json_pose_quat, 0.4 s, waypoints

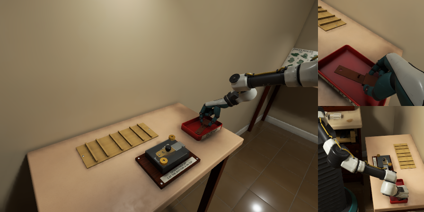R 314 -654 889, 9 28 -95, 97 -23 2, 15, tips 14 26 124, 15 67 125, 6 45 63, -10 43 56, -22 41 51. Base. Camera 276 65 1313, 33 -82 -47, -90 -42 9
{"arm": {"position": [0.314, -0.654, 0.889], "rotation": [0.084, -0.774, -0.615, -0.125], "gripper": 0.015, "thumb": [0.014, 0.026, 0.124], "index": [0.015, 0.067, 0.125], "middle": [0.006, 0.045, 0.063], "ring": [-0.010, 0.043, 0.056], "little": [-0.022, 0.041, 0.051]}, "base": [0.000, 0.000, 0.000]}

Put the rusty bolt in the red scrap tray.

{"arm": {"position": [0.315, -0.654, 0.893], "gripper": 0.023, "thumb": [0.014, 0.019, 0.124], "index": [0.015, 0.075, 0.126], "middle": [0.006, 0.044, 0.064], "ring": [-0.011, 0.043, 0.056], "little": [-0.021, 0.041, 0.052]}}
